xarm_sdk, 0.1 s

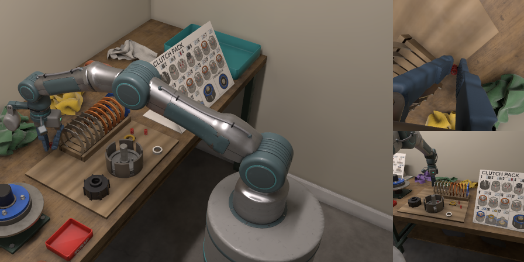R 712 308 65, 0 0 -100, 69 72 0, 12. Base. Camera -407 745 1108, 52 -55 -65, -69 -72 5
arm.set_servo_cartesian([712.2, 307.8, 65.1, 179.8, -0.1, 136.2])
arm.set_gripper_position(114)
base.move(0.0, 0.0, 0.0)

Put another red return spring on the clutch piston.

arm.set_servo_cartesian([701.2, 300.5, 118.1, 180.0, -0.1, 137.4])
arm.set_gripper_position(86)
